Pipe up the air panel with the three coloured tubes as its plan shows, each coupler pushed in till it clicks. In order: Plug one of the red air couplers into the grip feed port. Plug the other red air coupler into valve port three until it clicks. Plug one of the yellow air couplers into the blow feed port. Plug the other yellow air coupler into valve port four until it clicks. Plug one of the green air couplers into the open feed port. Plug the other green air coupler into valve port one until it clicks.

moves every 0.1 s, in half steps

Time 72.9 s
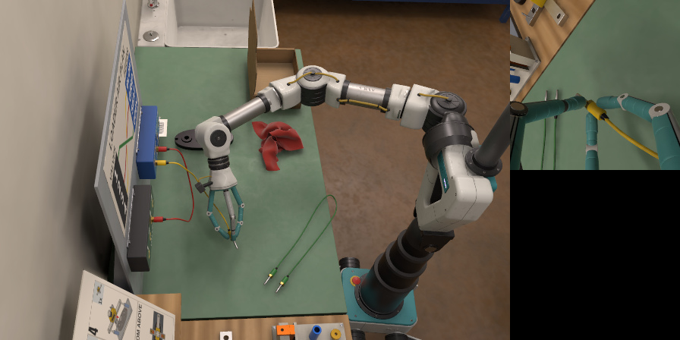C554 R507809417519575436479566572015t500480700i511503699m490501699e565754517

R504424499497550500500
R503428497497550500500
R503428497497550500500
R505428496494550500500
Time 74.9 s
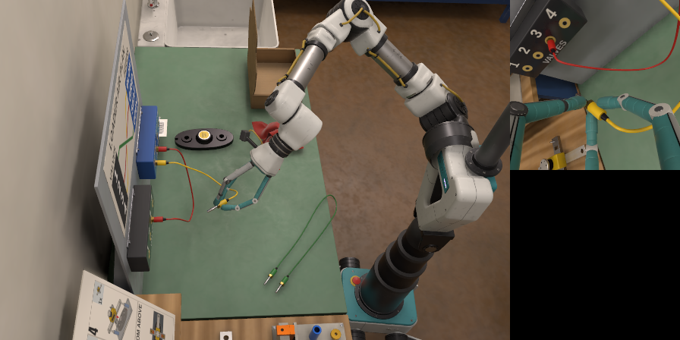C554 R499765416436570467562572532015t500480700i511503700m490501699e580695519

R448480487500546503500
R430492487498540501500
R416500486500536503500
R410508488501532502500
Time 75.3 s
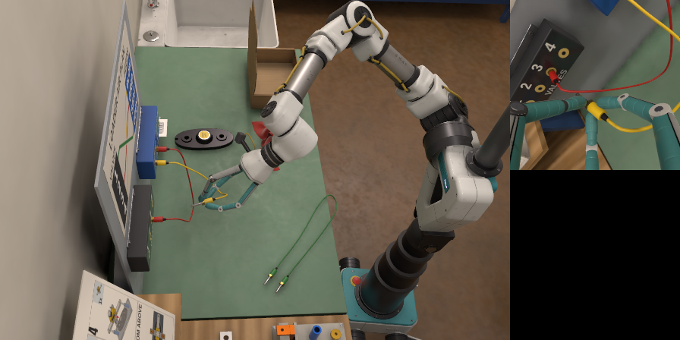C554 R488763415430569483567572517015t500480700i511503700m490501699e577692505

R410510488501528502500
R419510489500524503500
R433508490500520503500e477522440
R455504491
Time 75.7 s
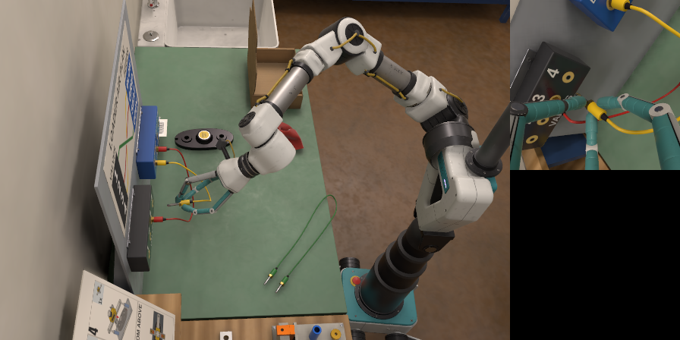C554 R474765414428569493569572507015t500480700i511503700m490501699e572696494

hold
hold
hold
hold
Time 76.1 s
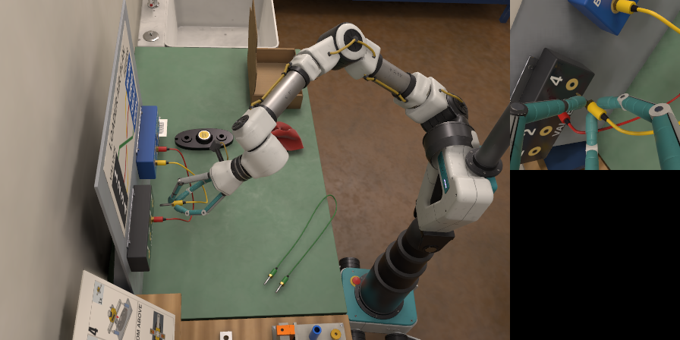C554 R471765414427568495568573505015t500480700i511503700m490501699e571696491

hold
R499496496500506500500
R495496497500510500500
R492496494500514500500
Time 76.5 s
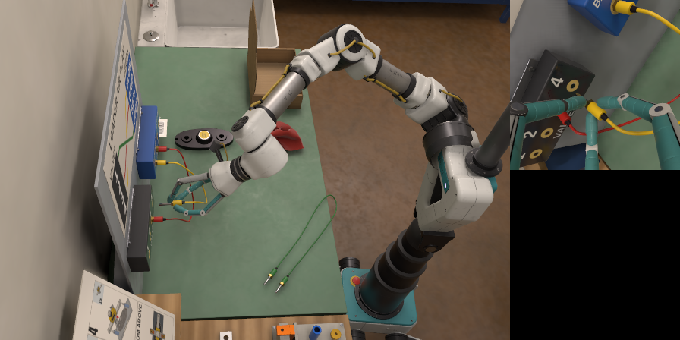C554 R471765414427568497568573503015t500480700i511503700m490501699e571696490

R490498495500514500500
R488498495500514500500
R485498495500512500500
R483496496
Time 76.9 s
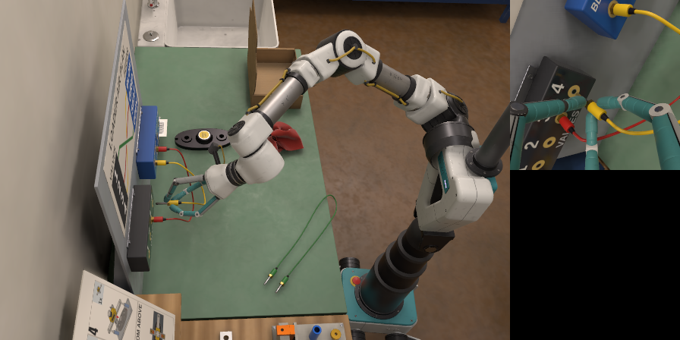C554 R468765414427569502569573498015t500480700i511503700m490501699e570697485

R480496496
R482496497
R482498497
R483498496
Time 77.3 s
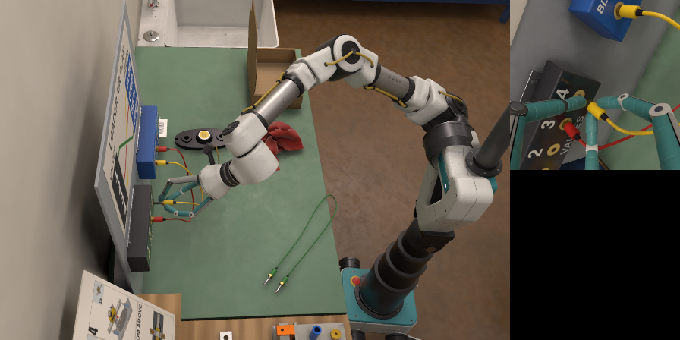C554 R465765414427569503569573497015t500480700i511503700m490501699e569699483

R483498496
R489498496
hold
hold
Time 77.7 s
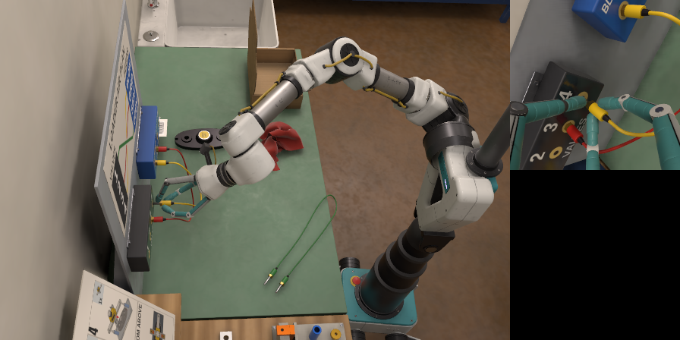C554 R463765414427569503569573497015t500480700i511505700m490502699e568700482

R496498498
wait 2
Ri510506500m490505500
Ri509505499m492504499
Ri509505499m492504498
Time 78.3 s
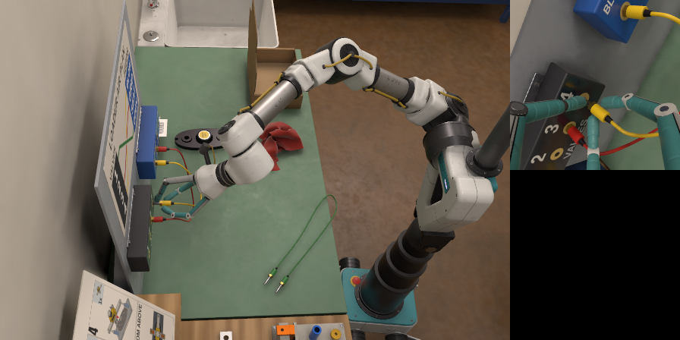C554 R462765414427569503569573497024t500480700i517508699m485506698e568700482

Ri504502500m494504500
Ri499500500m498503501
Ri497500501m501502502
hold
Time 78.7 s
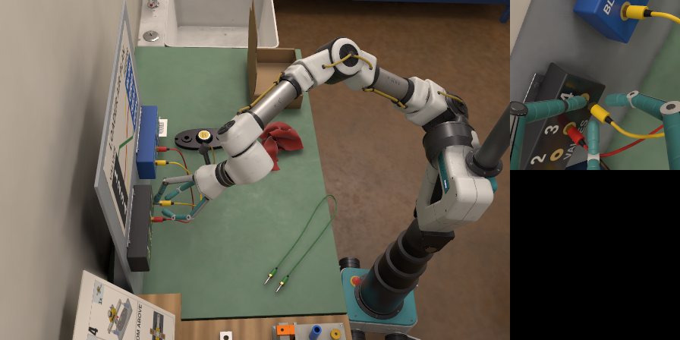C554 R462765414427569503569573497029t500480700i519510699m481509699e568700482

Ri498500500
hold
hold
Rm500501500
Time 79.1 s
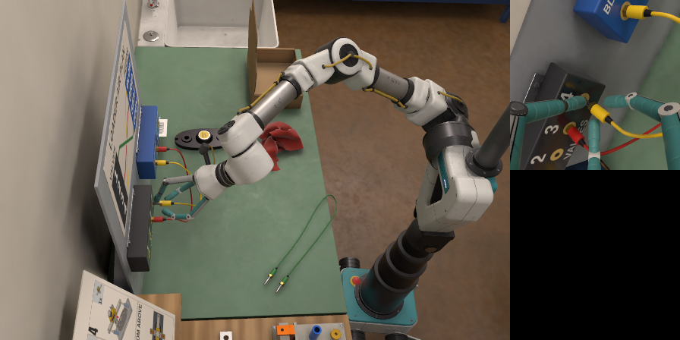C554 R462765414427569503569573497027t500480700i517510699m482509699e568700482

R510498499500498506500
R516500500501494513500
R527500500500488521500
R534500502500484527500
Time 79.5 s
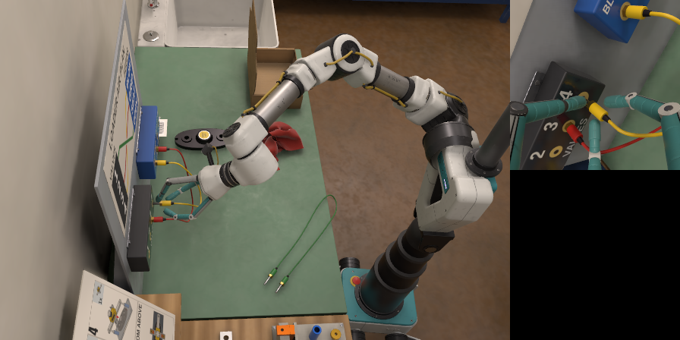C554 R464765414424564501564576499027t500480700i517510699m483510699e569698484

R534502505500486527500
R528500502499488523500
R518502500499492514500
hold
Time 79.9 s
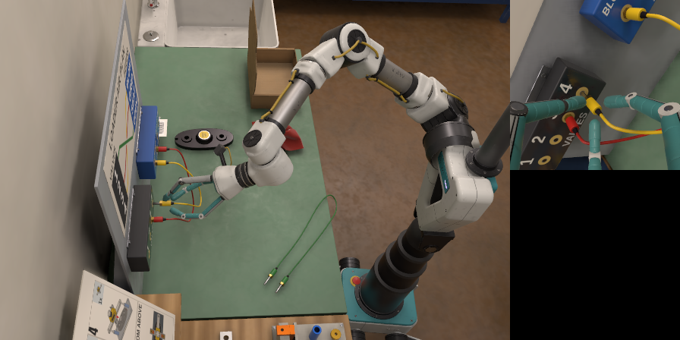C554 R468765414416554495554584503027t500480700i517510699m483510699e572694489

R506500498
hold
hold
hold
hold
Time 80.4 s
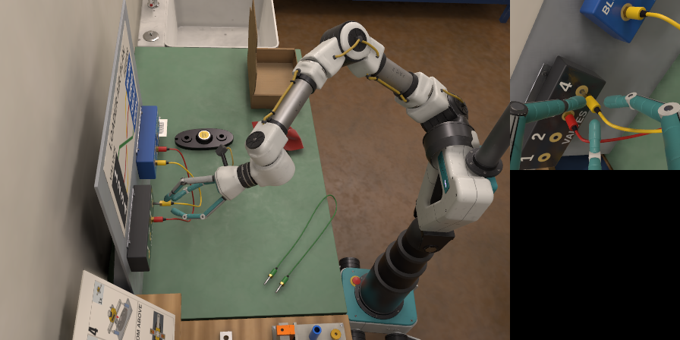C554 R468765414415553494553585503027t500480700i517510699m483510699e572693490

Ri489493499m511494499
hold
Ri489493499m511494499
Ri493496499m507496499
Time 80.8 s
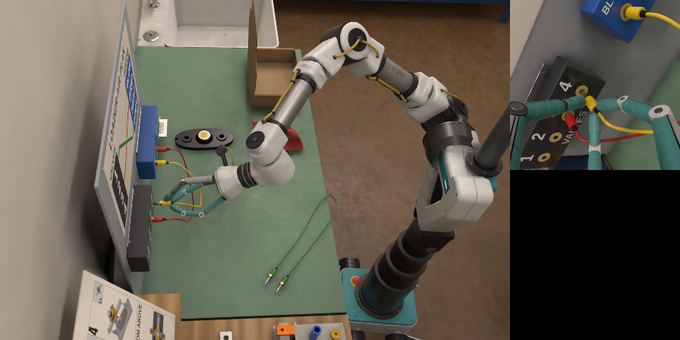C554 R468765414415553494553585503013t500480700i508504699m491504699e572693490

Ri489495497m512494498
Ri485494495m513494497
Ri483494494m515494496
Ri481496493m519494493
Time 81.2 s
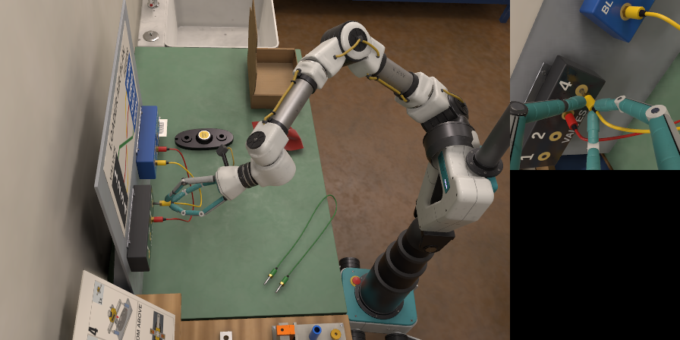C554 R469765414416553494553585503010t500480700i507502699m493502700e572693490

Ri479497492m521496492
Ri478499492m521498492
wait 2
R489496496e498504494
R479494497e495508491
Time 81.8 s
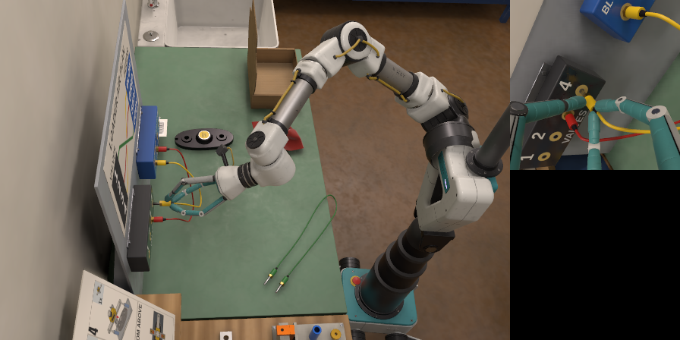C554 R468765414416553494553585503011t500480700i507503699m492503700e572693489

R469492495
R465494496
R462494496
R459494496i483493494m520492492
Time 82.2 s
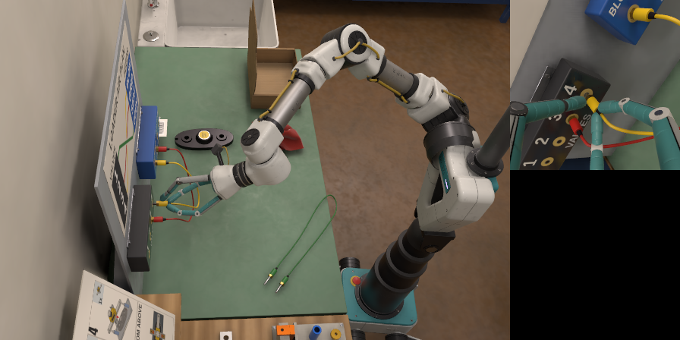C554 R465764414416554494554584503015t500480700i507508700m493508700e572695488

R462498496i483494494m517493494
R476498497
R489498499
R497502500i482492494
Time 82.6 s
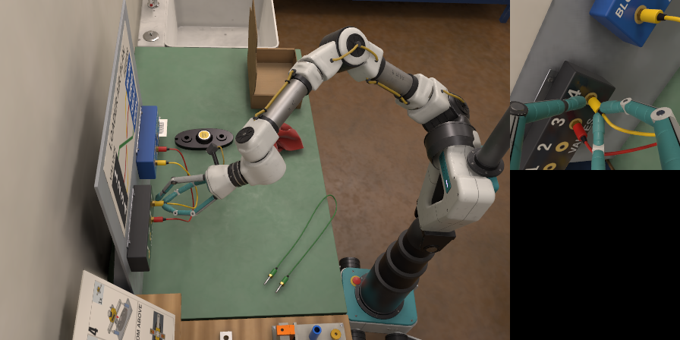C554 R463763413416554494554584503016t500480700i508509700m493509700e571696487

R506504500
R510506499
R510504499
hold
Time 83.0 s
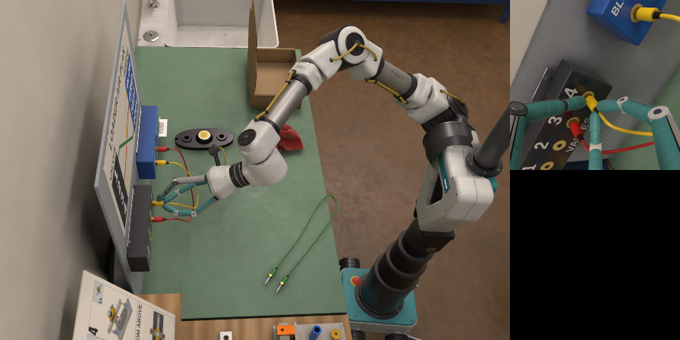C554 R464765414416553494553585503012t500480700i507505700m493505700e571695488

Ri483498494
Ri484498495
Ri485497495
Rm517496494
Ri485497495
hold
R504496499
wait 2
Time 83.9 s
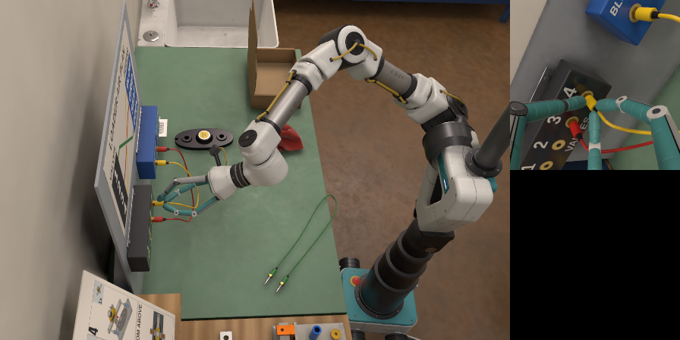C554 R464765414415553494553585503011t500480700i508503700m493504700e571695488

Rt500504500i507505500m492505500
Rt500499500i512508499m487508499
Ri514509499m486509499
Ri507504500m493504500
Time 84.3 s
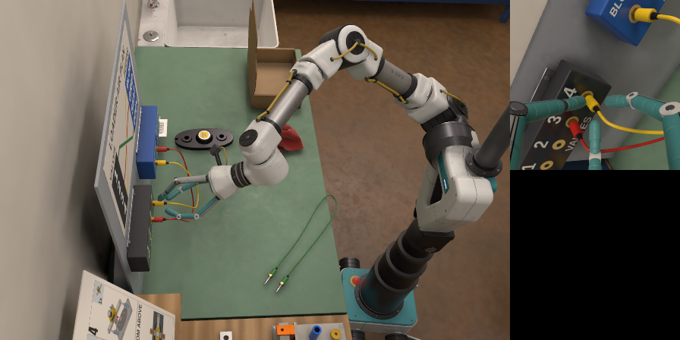C554 R464764414415553494553585503031t500480700i520511699m480512699e571695488

R505496496i500500501m500500501
R516486497
R533474498i498499500
R558470497502492499500e522468526
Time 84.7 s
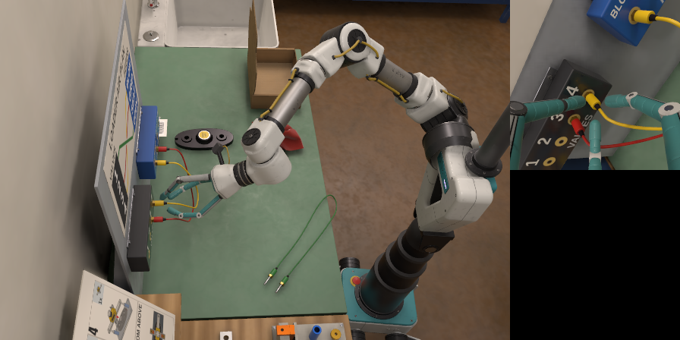C554 R467762414415553494553585503029t500479700i518510700m482511700e572694489

R585474494502486496500e530460540
R607490491503476495500e535462558
R623510488502468493500e531472566
R628534486503464492500e525486568
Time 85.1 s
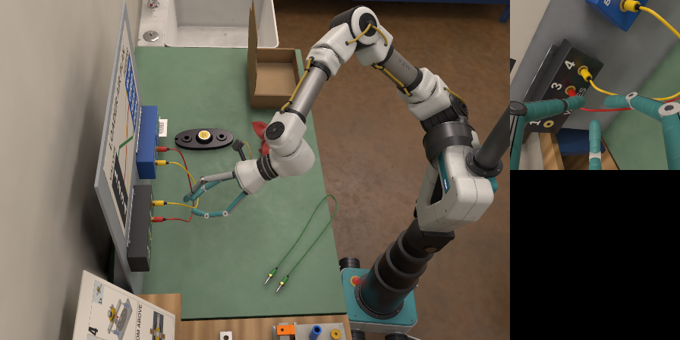C554 R483762412418555484554583511029t500479700i518510699m482511700e578687496

R626552486502462490500e518498566
R621570487502462490500e509510559
R614580488503464492500e502518551
R610586489503464492500e496526544
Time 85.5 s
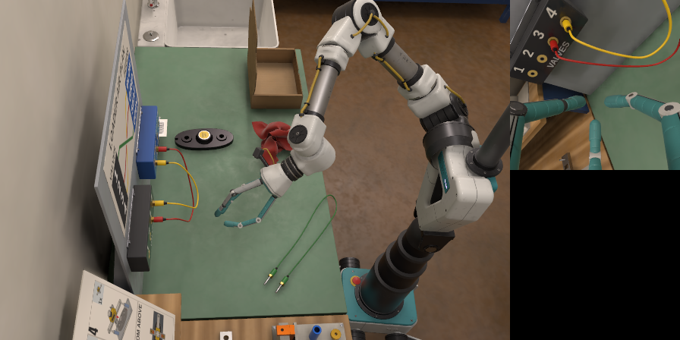C554 R503773409426559469554581523029t500479700i518510699m482511700e580687506

R607590489503464492500e492530539
R607590489503464492500
R607590489505464493500
R607590489505466493500e481542524
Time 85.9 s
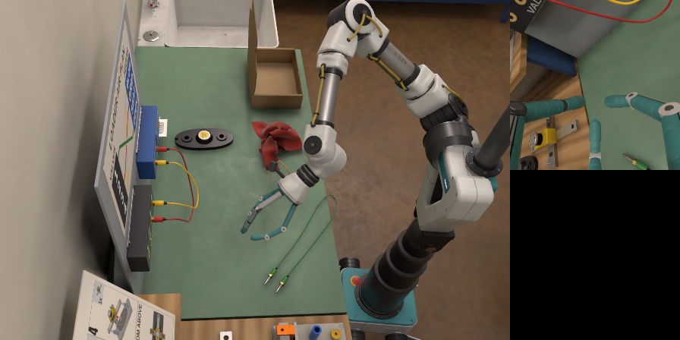C554 R520788407435562456551578536029t500479700i518510699m482511700e578692512

R607590489505466493500e480542520
R607590489506466492500
R604592488508466493500
R587594490506468495500e471560509
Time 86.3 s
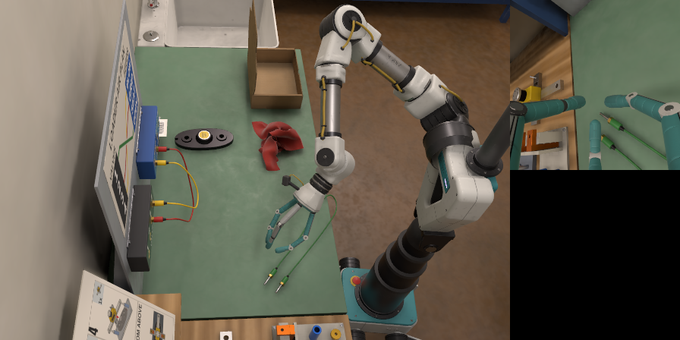C554 R537803405447566447546575547029t500479700i518510699m482511700e575700514

R567598492505470496500e470566505
R543588494505476496500
R526574496503482497500
R513546497
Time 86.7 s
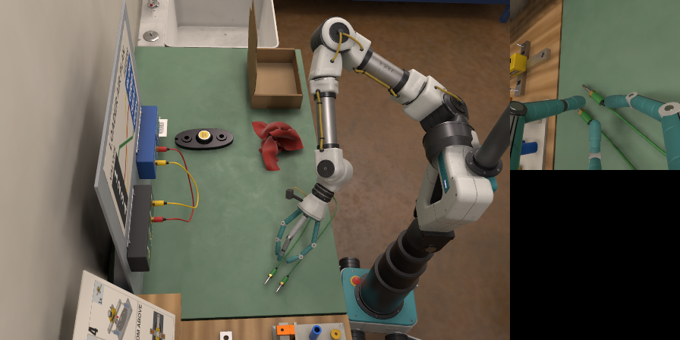C554 R544815404455568442542573554029t500479700i518510699m482511700e570709514

R506524498
hold
R502502499
hold
hold
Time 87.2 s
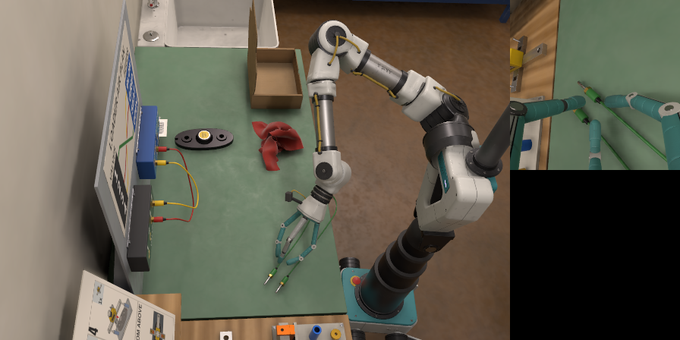C554 R545819404456568442541573555029t500479700i518510699m482511700e569712515

hold
hold
R500498497
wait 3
R494504487500498500500t500503500i498499500m503498500
R483508475t500505499i495497499m507496498
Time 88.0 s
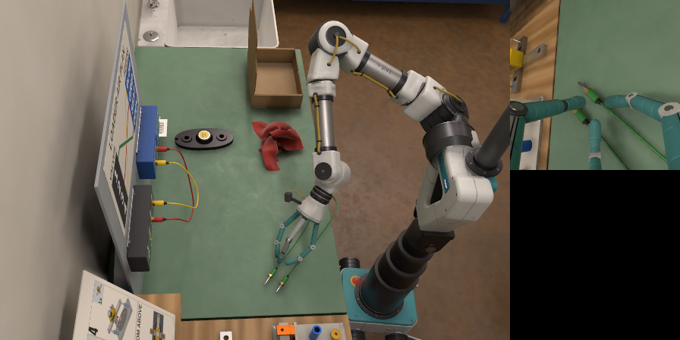C554 R544819403456568441541573555026t500481700i517510699m484510700e569712514

R475514463t500502500i498499500m502499500e485504462
R473518460502498499500e484504458
R477522464e485508465
R483524472500498500500m499500500e486520478
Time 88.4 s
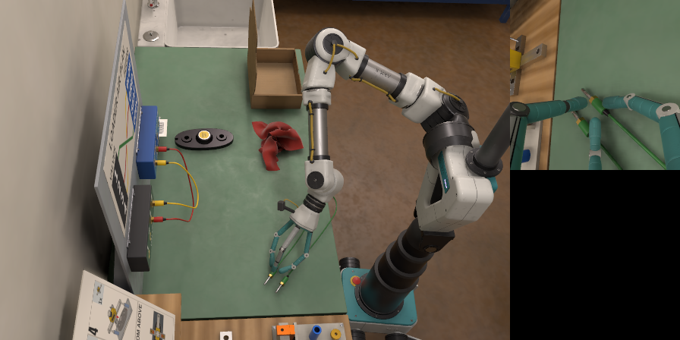C554 R540822398457569441541573556022t500482700i515509699m485509700e566713508

R490526482
R495522488
R496516493
hold
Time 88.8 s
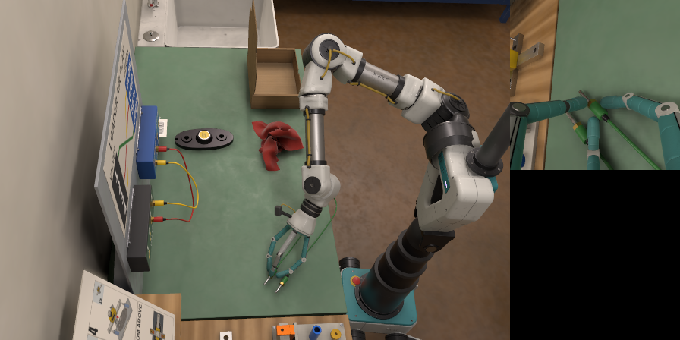C554 R539825396457568441540573556020t500482700i514506698m485506699e565717506

Rm499503501
Ri502504502m499505501
Ri502505502m499506501
Ri503506502m499507502
Ri486496498m514497498
hold
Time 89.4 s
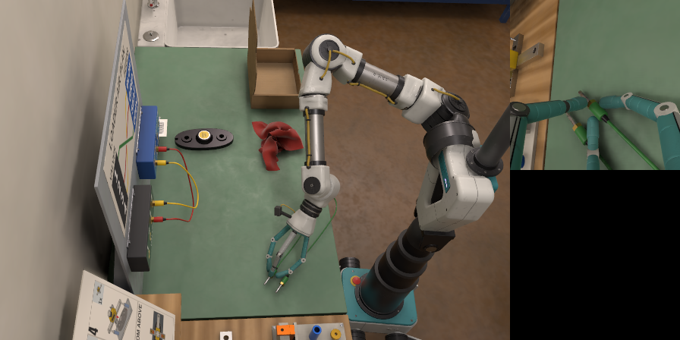C554 R538825396457568441540573555017t500482700i512505698m487505698e564718506

Ri488497498m511498498
R503500497i490502499m509503499
Ri491503499
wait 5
R503482497502502499500
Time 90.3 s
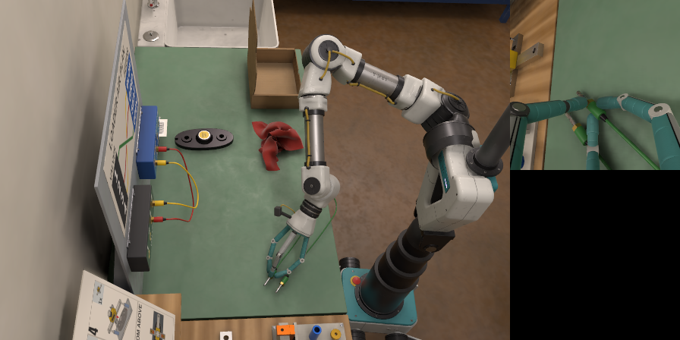C554 R538826396457568441540573555014t500482700i511503700m489503699e564718506

R503458500502504499500
R497428508500508500500e527432506
R491408524500514500500e540410518
R478402548500518500500i491499497m509499497e553402533
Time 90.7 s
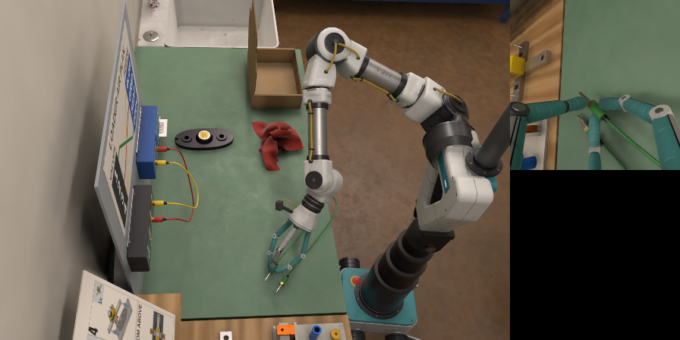C554 R538817397455569443542573554016t500482700i511506701m489506700e567709507

R467406569502522499500
R459412587502524499500
R453414595502524499500e576418559
R451416599500526500500e580420555
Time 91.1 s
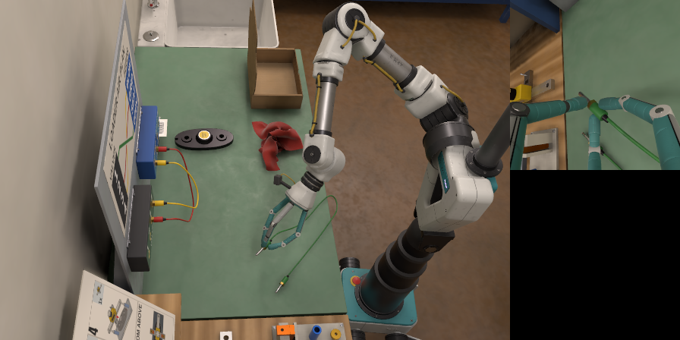C554 R531803410449569449549572549016t500482700i511506700m489506700e578695515

R451416599500526500500e580434560
R451416599500526500500e571468581
R450418600502526499500e561506603
R448422601502526499500e552542617
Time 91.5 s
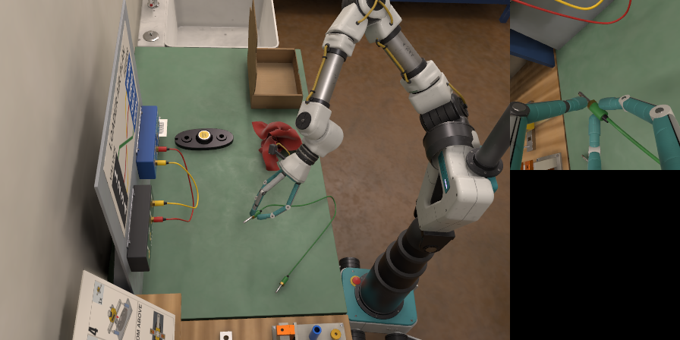C554 R522790427442569457555572541016t500482700i511506700m489506700e589688526

R448428604502526499500e548556615
R448432607502526499500e545564606
R449434609502526499500e547550587
R446438611502528499500e547534568
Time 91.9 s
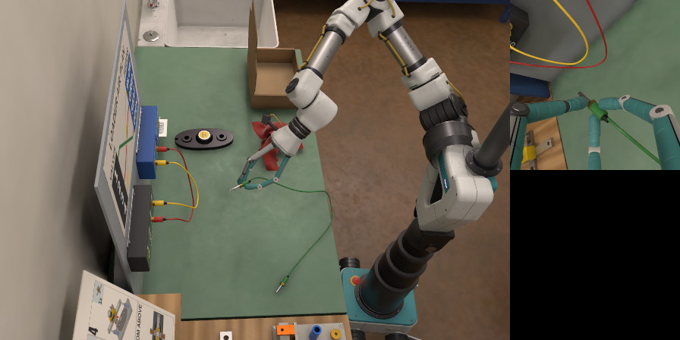C554 R513779445437570466561572533016t500482700i511506700m489506700e597696543

R446442611500528500500e546520553
R443444611501528502500
R443448611501528502500
R438450608502528499500
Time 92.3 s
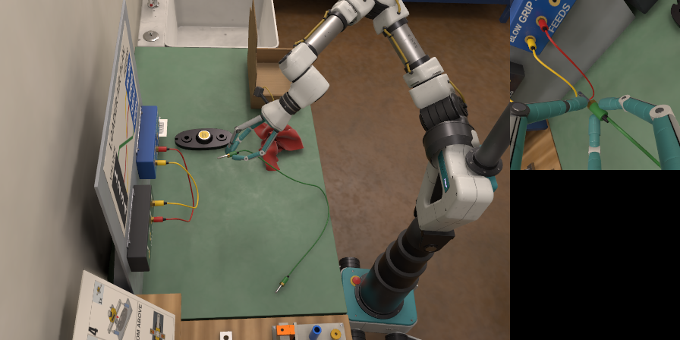C554 R504770464433570476566572523016t500482700i511506700m489506700e604699551

R434454601502528499500
R422462584500526500500e491524508
R412474564501524502500
R405488538501522502500
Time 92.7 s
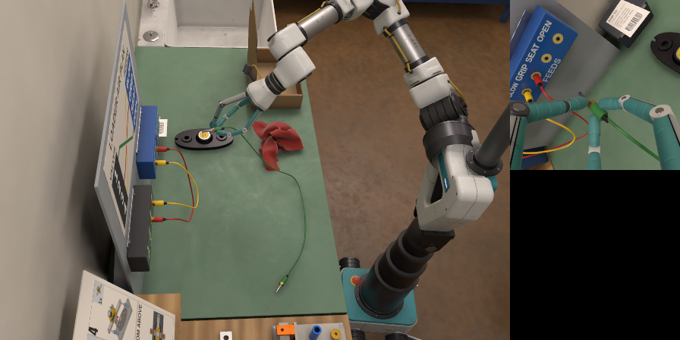C554 R492764479430570486569571514016t500482700i511506700m489506700e604701552

R403498516501518502500
R405504498501514502500
R408506493501512502500
R420508491500512500500
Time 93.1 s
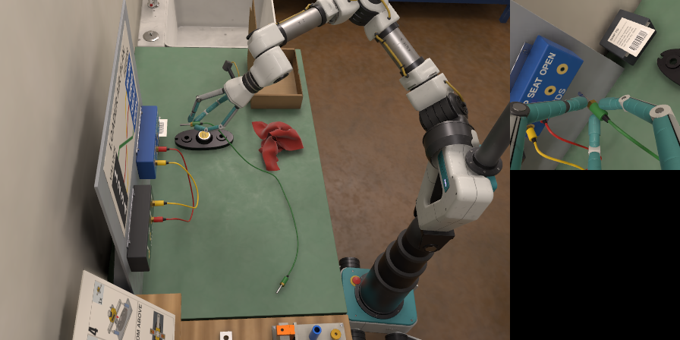C554 R476764482430571492570571508016t500482700i511506700m489506700e594702545

R432508493e455508457
R457504493e469506471
R479500494500504503500
hold
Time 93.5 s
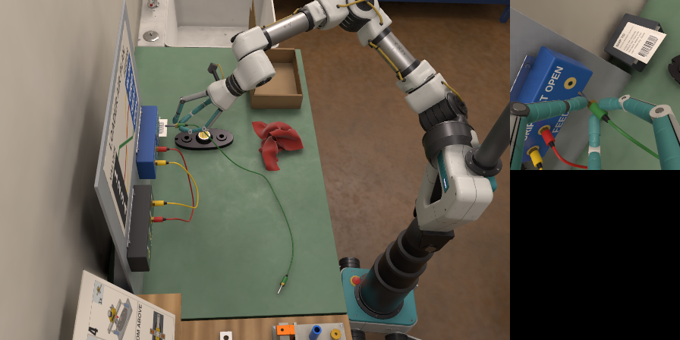C554 R467766481430571495571571505016t500482700i511506700m489506700e588702539

hold
hold
hold
hold
R492492499500502500500
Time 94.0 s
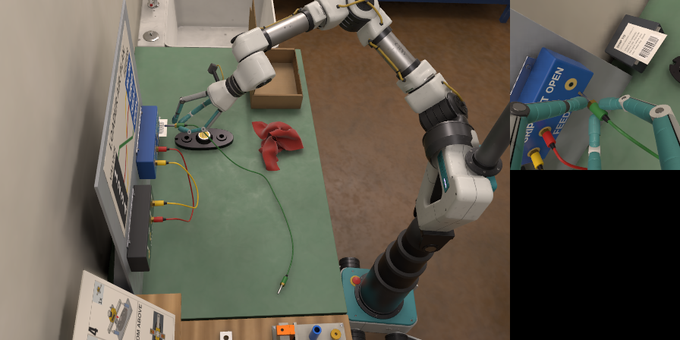C554 R467766481429570495570571504016t500482700i511506700m489506700e588702538

R480486499501504502500
R472488498
R473492497
R478496496500502500500
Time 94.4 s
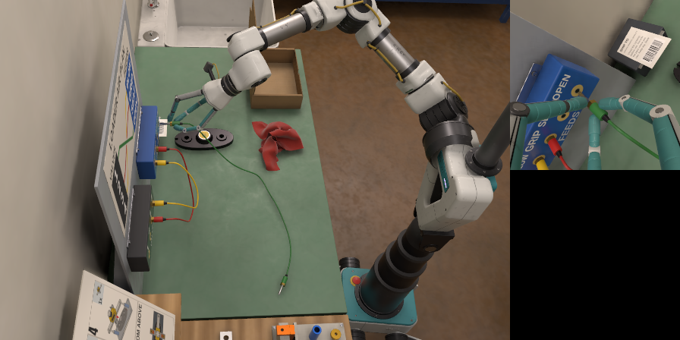C554 R463764481429570497570571504016t500482700i511506700m489506700e586702536

R479496497
R479496497
R480496496
hold
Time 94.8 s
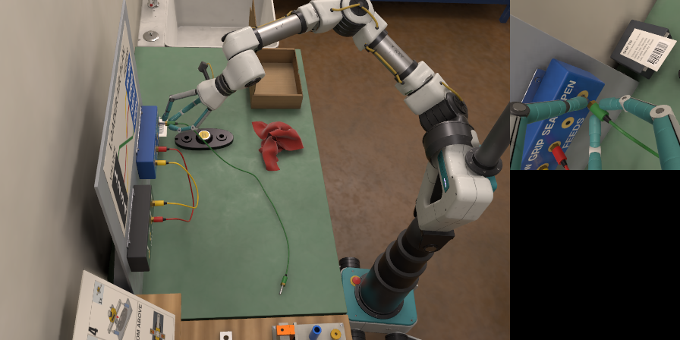C554 R459764481429570497570571503017t500482700i511507700m489507700e584703534

R492498497
R497498497
hold
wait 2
Ri510506500m493504500
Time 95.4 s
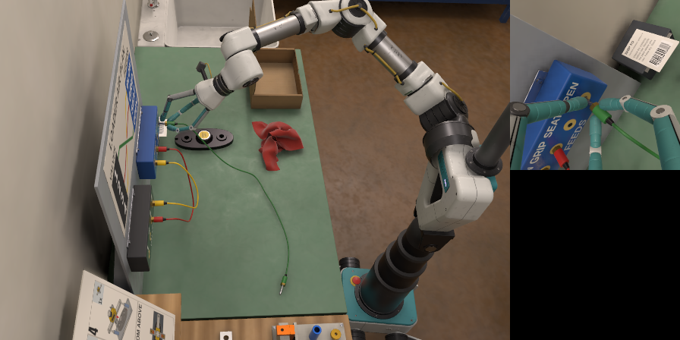C554 R458764481429570497570571503017t500482700i511507700m489507700e583704533

Ri509505499m490506500
R500498497i509505499m489506500
Ri503501500m496502500
Ri499499500m502498500
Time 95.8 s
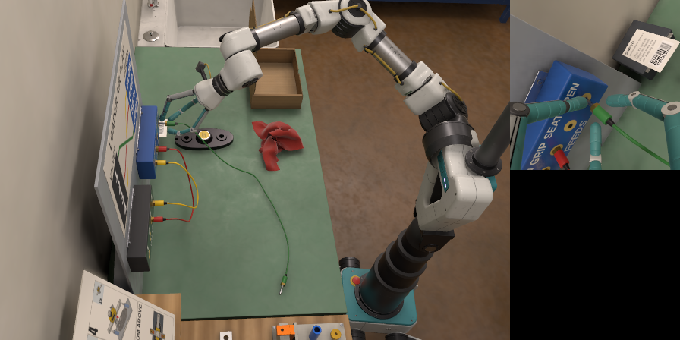C554 R458764481429570497570571503032t500482700i520512699m478513700e583704533

Ri497498500m504497500
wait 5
R503496497
hold
hold
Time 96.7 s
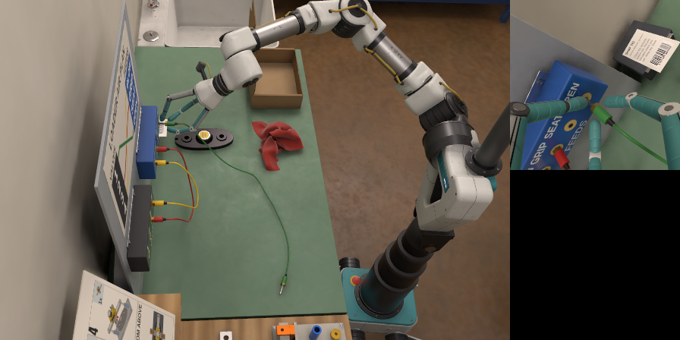C554 R458764481429570497570571503026t500482700i517510699m482511700e583704533

R510498499501500507500
R517502498499498514500
R528504499500498524500
R537508500498496528500
